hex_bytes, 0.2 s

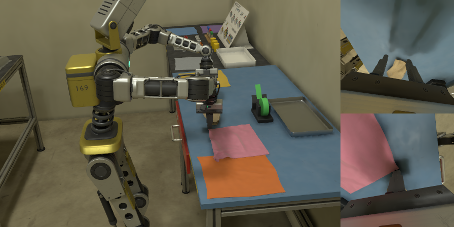R 126 816 1520, 1 100 7, -99 0 14, 0. L 140 788 1814, -2 93 -37, 100 0 -7, 49. Base. Camera 1713, -3 44 90, 100 6 0

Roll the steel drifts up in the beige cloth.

7F2802802800800800FF08008008008008008008CF800800800
